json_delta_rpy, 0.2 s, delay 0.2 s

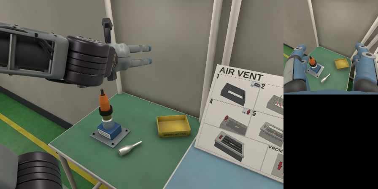R 668 6 444, 84 39 -37, 44 -89 7, 126, tips 18 -74 147, 18 74 147, -18 74 147, -18 -74 147. Camera 241 -374 684, 66 50 -55, 57 -82 -6

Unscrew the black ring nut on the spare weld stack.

{"arm": {"position": {"x": 1.3, "y": 7.2, "z": -1.3}, "rotation": {"roll": 0.6, "pitch": 2.4, "yaw": 2.0}, "grip": 0.95, "thumb": {"thumb_x": 0.0, "thumb_y": 7.0, "thumb_z": 0.0}, "index": {"index_x": 0.0, "index_y": -7.0, "index_z": 0.0}, "middle": {"middle_x": 0.0, "middle_y": -7.0, "middle_z": 0.0}, "ring": {"ring_x": 0.0, "ring_y": 7.0, "ring_z": 0.0}}}
